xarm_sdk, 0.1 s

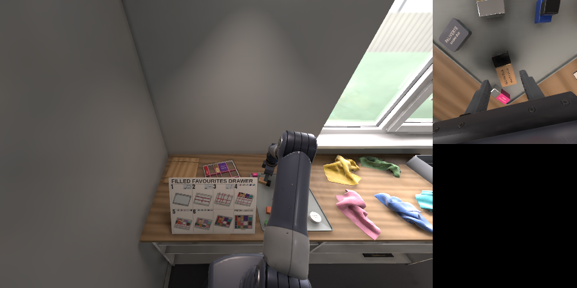R 598 -176 77, 1 0 -100, -90 44 -1, 54. Base. Camera 27 152 825, 77 -1 -64, -1 -100 0
arm.set_servo_cartesian([598.4, -176.0, 77.2, -179.6, 0.2, -116.3])
arm.set_gripper_position(416)
base.move(0.0, 0.0, 0.0)

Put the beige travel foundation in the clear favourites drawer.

arm.set_servo_cartesian([598.3, -174.9, 69.5, -179.6, 0.1, -116.2])
base.move(0.0, -0.2, 0.0)
